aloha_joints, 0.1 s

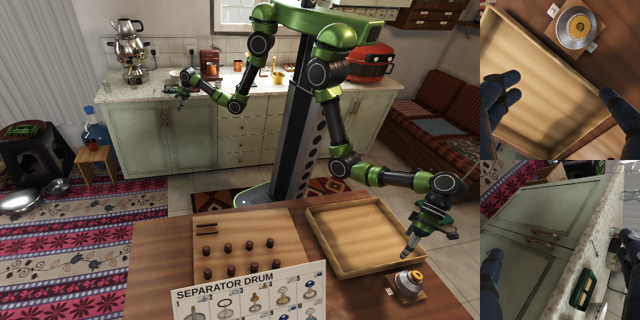R joints 49 11 106 0 -105 0, 445 -648 152, 50 -60 -62, 40 -47 79, 126, tips 0 -75 146, 12 74 147, -12 74 147. L joints 95 28 93 39 -105 117, 99 766 187, -3 3 -100, 96 28 -2, 89, tips 0 54 146, 12 -52 147, -12 -53 147. Torso joints 597. Base. Camera 862 849 902, -43 -64 -64, -86 51 6
[1.654, 0.481, 1.631, 0.682, -1.841, 2.040, 0.71, 0.000, 0.054, 0.146, 0.012, -0.052, 0.147, -0.012, -0.053, 0.147, 0.862, 0.189, 1.858, -0.008, -1.840, 0.005, 1.00, 0.000, -0.075, 0.146, 0.012, 0.074, 0.147, -0.012, 0.074, 0.147, 0.597, 0.000, 0.000, 0.000]

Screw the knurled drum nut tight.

[1.658, 0.423, 1.734, 0.671, -1.850, 2.113, 0.71, 0.000, 0.054, 0.146, 0.012, -0.053, 0.147, -0.012, -0.053, 0.147, 0.861, 0.189, 1.858, -0.008, -1.840, 0.004, 1.00, 0.000, -0.075, 0.146, 0.012, 0.074, 0.147, -0.012, 0.074, 0.147, 0.597, 0.000, 0.000, 0.000]
